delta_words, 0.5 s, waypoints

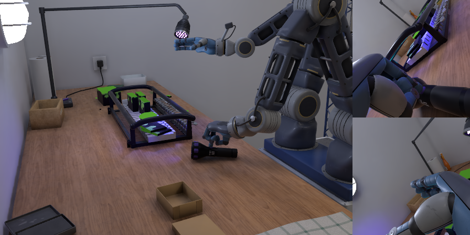R 24 135 1307, -85 5 -53, -53 -12 84, 81, tips 13 -10 103, 18 89 104, 3 90 105, -11 90 102. L 95 419 1054, -34 89 30, 66 46 -59, 0, tips 18 -37 67, 15 -41 105, 5 -37 63, -8 -34 56. Camera 466, -1 29 96, 100 4 0

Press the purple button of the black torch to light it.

R right 0 tipaway 0 L right 11 up 55 near 2 tipaway 0t501500501i500500500m500500501r500500500
